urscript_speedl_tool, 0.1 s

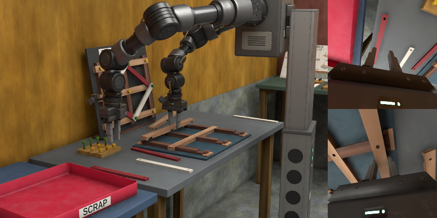R 50 583 2352, 0 100 0, -85 0 53, 29. L -184 500 1826, 0 100 0, 50 0 87, 34. Base. Camera 1432, 0 21 98, 100 0 0

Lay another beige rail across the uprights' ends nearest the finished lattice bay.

speedl(in_tool([0.002, 0.009, 0.030, 0.00, 0.00, 0.00]), a=5) # right
rq_move(255) # right
speedl(in_tool([0.000, 0.000, 0.000, 0.00, 0.00, 0.00]), a=5) # left
rq_move(177) # left
set_base([0.000, 0.000, 0.00])
